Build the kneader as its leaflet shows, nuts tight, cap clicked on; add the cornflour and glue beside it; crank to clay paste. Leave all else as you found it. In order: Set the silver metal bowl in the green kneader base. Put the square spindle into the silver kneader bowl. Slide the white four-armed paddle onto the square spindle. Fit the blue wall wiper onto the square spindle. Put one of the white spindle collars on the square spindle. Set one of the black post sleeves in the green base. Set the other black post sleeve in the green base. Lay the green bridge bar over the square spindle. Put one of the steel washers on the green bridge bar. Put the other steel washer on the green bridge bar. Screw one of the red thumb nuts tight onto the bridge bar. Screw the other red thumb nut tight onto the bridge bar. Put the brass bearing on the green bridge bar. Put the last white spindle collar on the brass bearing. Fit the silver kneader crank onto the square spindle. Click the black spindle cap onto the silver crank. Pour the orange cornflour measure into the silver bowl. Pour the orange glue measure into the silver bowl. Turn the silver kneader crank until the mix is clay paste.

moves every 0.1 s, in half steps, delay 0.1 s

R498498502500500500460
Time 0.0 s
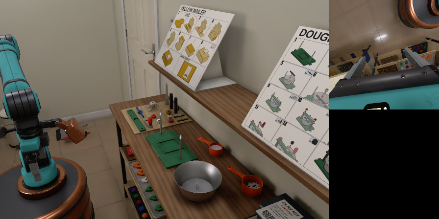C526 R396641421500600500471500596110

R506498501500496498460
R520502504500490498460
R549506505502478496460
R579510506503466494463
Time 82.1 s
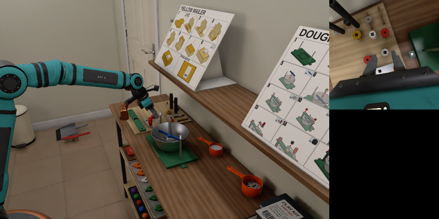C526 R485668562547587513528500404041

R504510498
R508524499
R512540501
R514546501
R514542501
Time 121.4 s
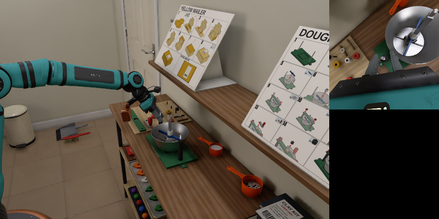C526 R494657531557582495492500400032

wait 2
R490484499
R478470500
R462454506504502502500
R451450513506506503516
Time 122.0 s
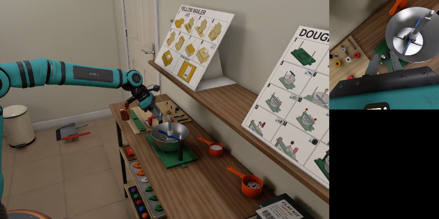C526 R492654531557582495492500400032

R444470528515518509500
R440498546523530514500
R434528565532546521500
R425544580539558526500
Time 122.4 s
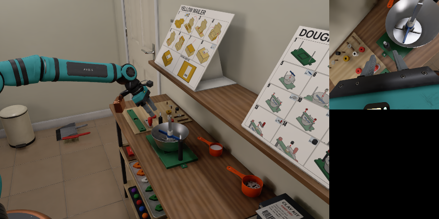C526 R482652537551586497477510403048

R414552591541566532500
R411556595542570534500
R409556595538572536500
R411556593534572537500
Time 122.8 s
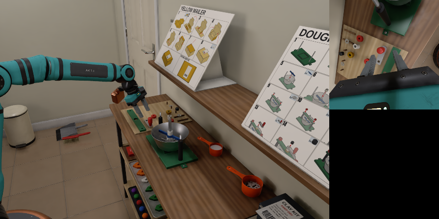C526 R468661553533594501439522423048

R418550586527568533500
R427542575521560530500
R443532558514546523500
R462522540510532517500
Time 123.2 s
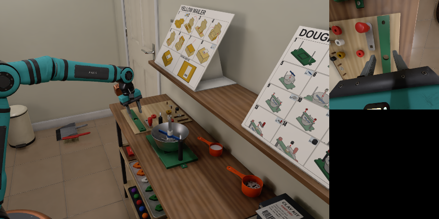C526 R455669566517598504413517453048

R478510520507518509500
R489504507505508506500
hold
R498498498
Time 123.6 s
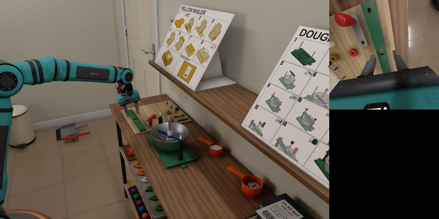C526 R453671568513599506409514461048

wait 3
R500508500
R500520500
R506534503
R513540507
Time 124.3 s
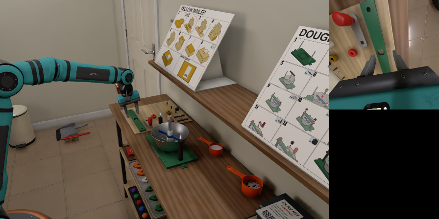C526 R453673569513599506409514460048

R517534506
R517526506
hold
hold
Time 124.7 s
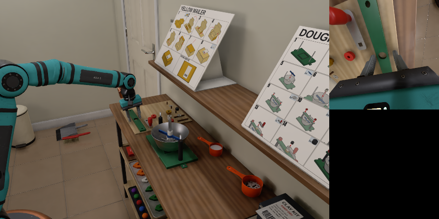C526 R455679570513599506409514460048

hold
R500500498500500500460
R500500498500500500460
R500500498500500500463
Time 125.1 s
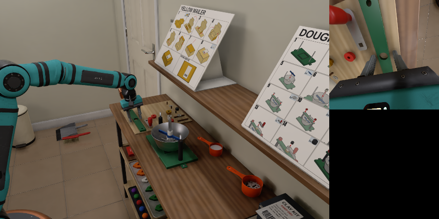C526 R456679570512599505409514460034

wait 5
R500484498
R501468494
R508450477
R516438456
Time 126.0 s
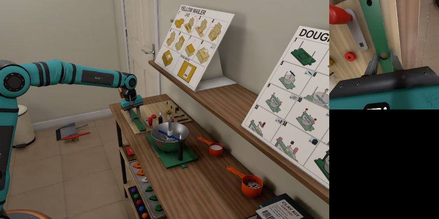C526 R456677570512599505409513460034

R529428431
R539420410
R544412397
R548412391
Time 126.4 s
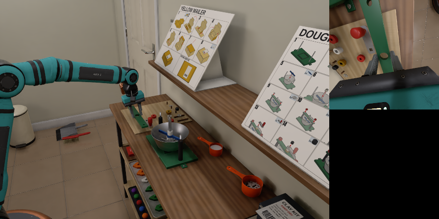C526 R461666559512599506409514460034

R549414389
R551418386
R553422384
R557426384
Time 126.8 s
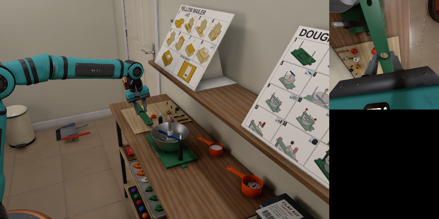C526 R470652541512599506409513460034

R561434382
R565440381
R575448384
R586458391
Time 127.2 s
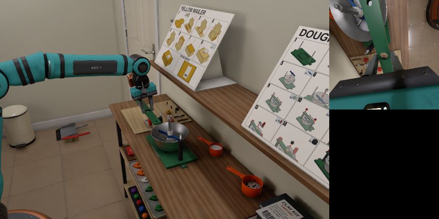C526 R480642522512599506409513460034

R598474408
R601488426
R589498447
R567500467
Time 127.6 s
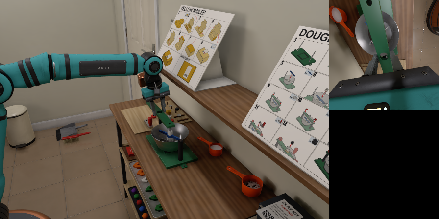C526 R496638508512599506409513460034

R538500482
hold
hold
hold
